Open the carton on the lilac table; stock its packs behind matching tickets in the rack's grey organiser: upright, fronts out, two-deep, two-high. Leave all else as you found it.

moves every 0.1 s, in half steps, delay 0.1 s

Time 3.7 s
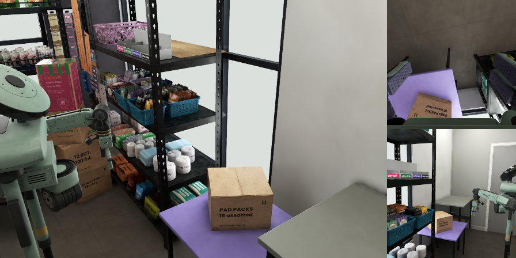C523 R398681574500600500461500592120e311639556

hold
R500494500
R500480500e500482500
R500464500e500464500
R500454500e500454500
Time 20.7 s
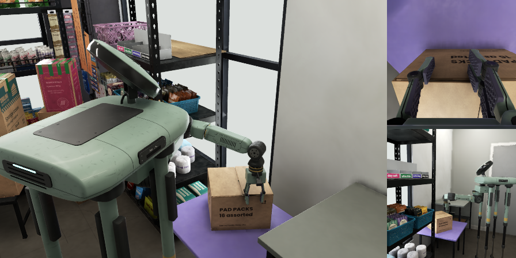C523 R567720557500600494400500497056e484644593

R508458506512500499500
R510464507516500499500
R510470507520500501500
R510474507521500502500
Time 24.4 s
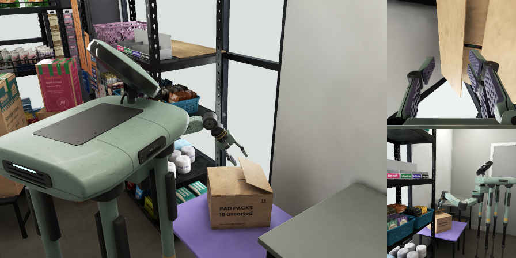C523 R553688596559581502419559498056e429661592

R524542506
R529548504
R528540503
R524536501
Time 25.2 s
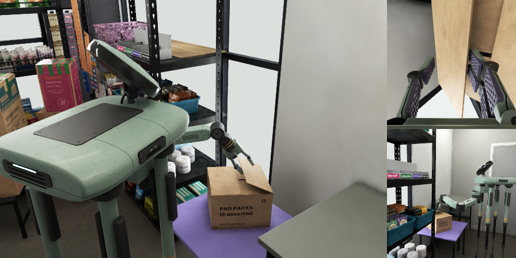C523 R562702597559581502419559497056e437667594

R535454502
R546448503
R557446502
R573452501
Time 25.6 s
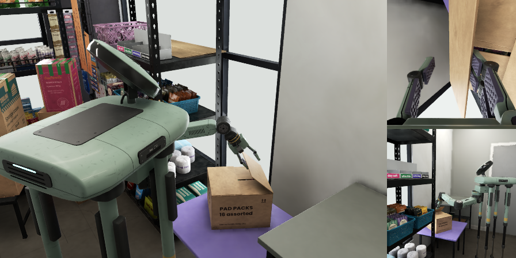C523 R570693598559581502419559497056e446661596

R583460504501498498500
R595472503500498496500
R597490504e590498494
R597508504
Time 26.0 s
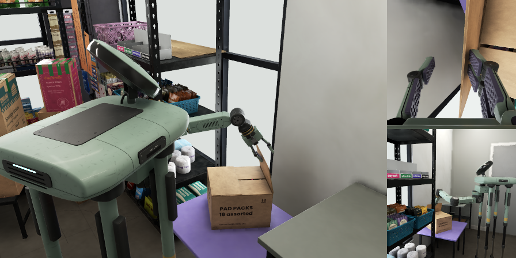C523 R590684598560580502420560496056e468655597

R597526504501500498500
R589546505502500496500
R580562505
R565574504502500496500
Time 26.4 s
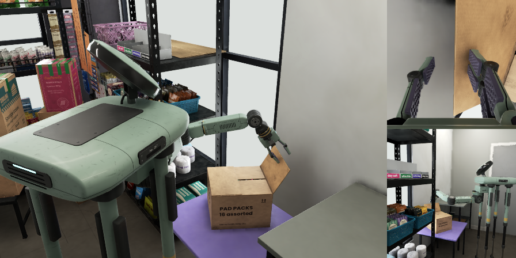C523 R610691599560580502420560496056e486658593

R552578504
R532568503
R517550502
R504522500
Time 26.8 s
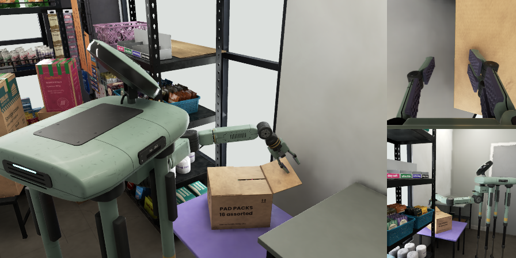C523 R619704600561579502421561497056e492663590

R497494501
R488454501
R481422497
R466412487498500504500
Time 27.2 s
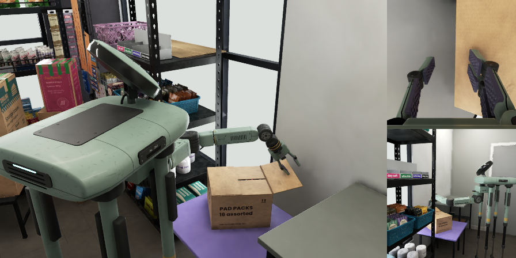C523 R619700600561579503421562497056e491660591

R450422475499500511500
R430460456497500519500
R417498438495502527500
R411522432495502531500
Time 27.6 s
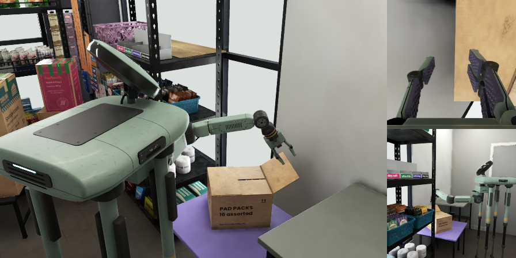C523 R609687594556583502417556496056e486653593

R408526429496502534500e472484506
R408524429495500531500e482488504
R408524429495500531500
R409522432495502531500
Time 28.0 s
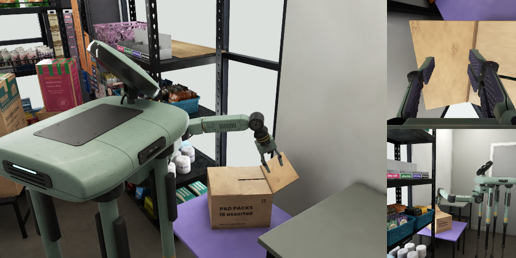C523 R588692578534594499406534495056e478648595

R406526428494502533500
R407526431494502533500
R413530433495502531500
R428544443495500527500
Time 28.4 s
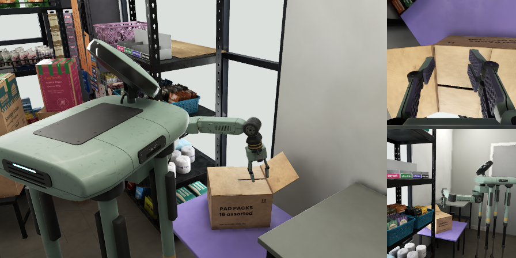C523 R568697563513599497401513496056e475645595

R446560457496500521500
R470564476498500513500
R486556488499500506500
R496534494
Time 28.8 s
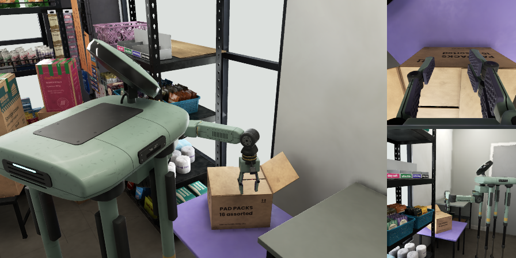C523 R559708556502600495400501495056e475648596

hold
hold
hold
R500522504
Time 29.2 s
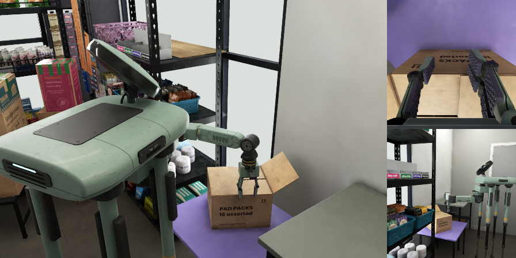C523 R558712555500600495400500495056e476650596

R499544506
R498550508
R500540509
R500524513
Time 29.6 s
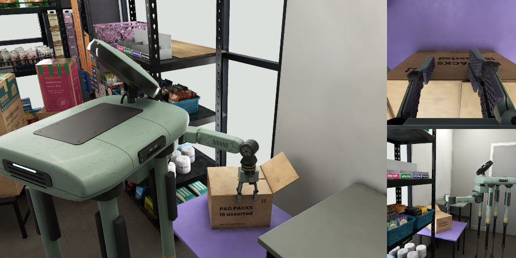C523 R558720556500600495400500495056e475654596

R499506515
R498486513
R496470507502500501500
R494460508506500501500
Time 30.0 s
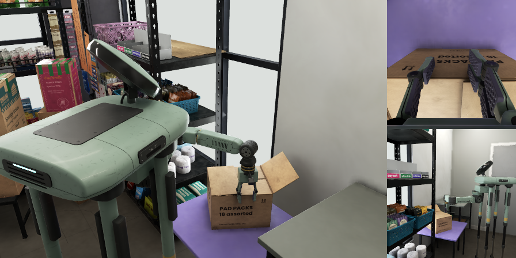C523 R558719559500600495400500495056e474653596

R492456507511500501500e501470498
R490464506515502501500e504468497
R491470504520502501500e509466496
R488474505522500500500e506464496
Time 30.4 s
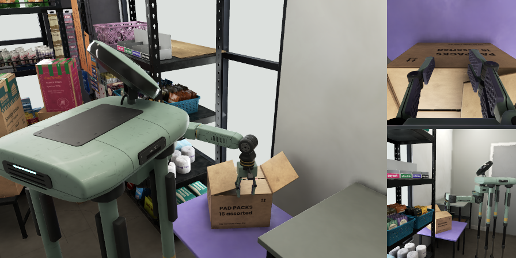C523 R556712560500600505400500496056e475647596

R488478505522500500500
R486478506521500502500
R484478505523500503500
R482476504523500503500
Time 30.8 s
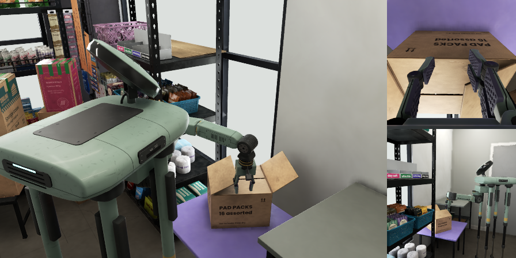C523 R554708560499598519400500495056e476641595

R479474505524502501500
R472470506524500501500
R463466506523500503500
R460468504514500503500
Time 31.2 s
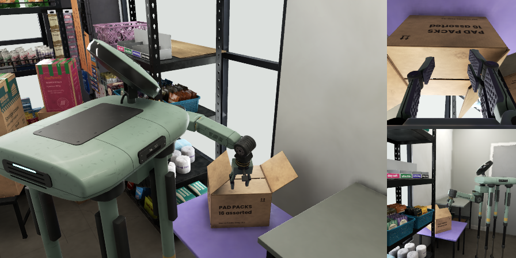C523 R548702561499593536400500495056e477633593

R461472502506500501500
R465476502
R477482497
R508482484
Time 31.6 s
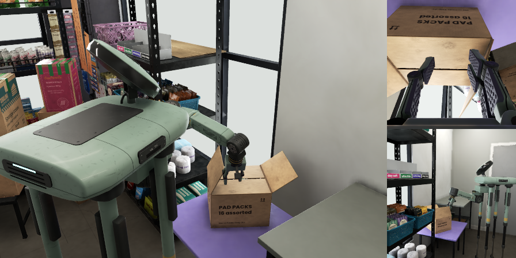C523 R541696562498591541400500495056e472628592

R537482476499500502500
R545474500490498511500
R536468539483496520500
R526466567477496524500
